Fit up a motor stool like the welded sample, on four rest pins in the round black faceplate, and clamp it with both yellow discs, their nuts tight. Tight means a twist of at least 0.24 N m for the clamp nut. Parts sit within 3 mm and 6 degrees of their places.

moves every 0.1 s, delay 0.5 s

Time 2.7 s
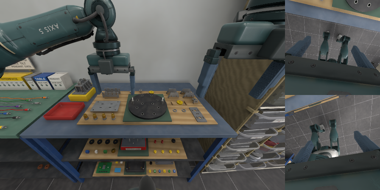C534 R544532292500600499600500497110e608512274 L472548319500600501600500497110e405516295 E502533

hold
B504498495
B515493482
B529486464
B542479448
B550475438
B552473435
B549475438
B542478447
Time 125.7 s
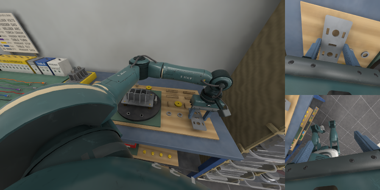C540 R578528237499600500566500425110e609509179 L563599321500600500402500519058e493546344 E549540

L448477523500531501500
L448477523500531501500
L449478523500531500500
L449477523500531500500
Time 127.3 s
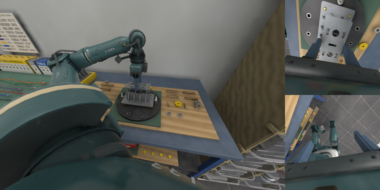C540 R578528237499600500566500425110e609509179 L490576353500600500515500599058e420541337 E549540

hold
hold
L500499499
L500499499501500499500
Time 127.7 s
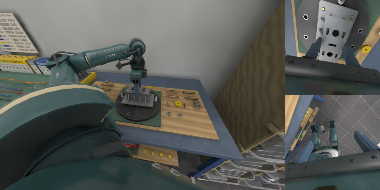C540 R578528237499600500566500425110e609509179 L490581353499600500515500599058e419541336 E549540

L499501499
L499503499
L500504499
L500504500
hold
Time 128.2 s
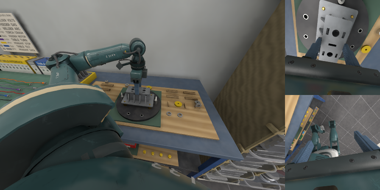C540 R578528237499600500566500425110e609509179 L490581353499600500515500599058e419541336 E549540

hold
L500500500
hold
L500501500500500500515
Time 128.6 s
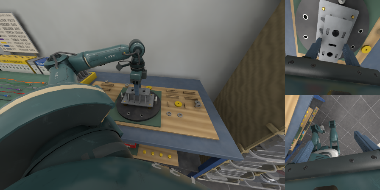C540 R578528237499600500566500425110e609509179 L490583353500600501515499599058e418542336 E549540

L500501500500500500509
hold
hold
hold
hold
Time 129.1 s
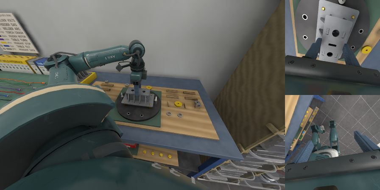C540 R578528237499600500566500425110e609509179 L490583353500600501515499599058e418542336 E549540

L502488500
L507478499500500500494
L523479498
L541487497499500500488e539493521
L553497496e548491523
L557504495500500500494e553495521
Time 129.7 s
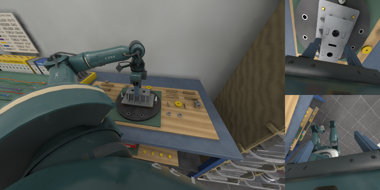C540 R578528237499600500566500425110e609509179 L490583353500600501515499599067e418542336 E549540

L557508494e555499517
L558508494500500500494e556499513
L558508495e554497508
L558508495500500499493
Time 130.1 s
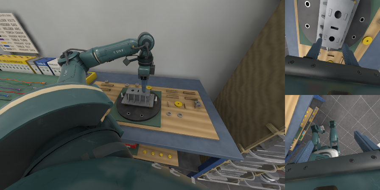C540 R578528237499600500566500425110e609509179 L502576352500600500515500599055e427541341 E549540

L557508495
L558508495500501499495
L558509495
L558509495501500499494
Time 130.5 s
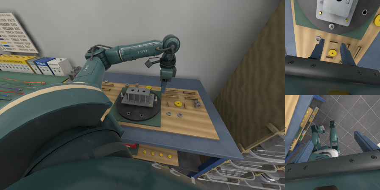C540 R578528237499600500566500425110e609509179 L526578350500600500515500599043e450538349 E549540

L557508496
L554510496500500499497
L542517497
L529524498
